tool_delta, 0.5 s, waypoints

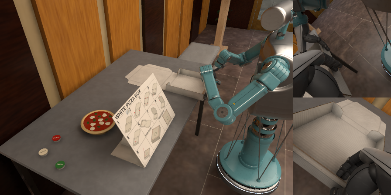R 436 859 1336, 8 96 -28, -88 20 43, 26, tips 15 25 124, 21 65 124, 5 69 124. L 381 828 1159, -5 99 -11, -48 -12 -87, 96, tips 16 12 123, 21 -105 125, 4 -106 125. Base. Camera 885, -1 59 81, 100 2 0

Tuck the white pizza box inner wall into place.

R499500502501500500481t501511498i499493499m500494499 L500500500t500500500i500499499m500500500 B500500500
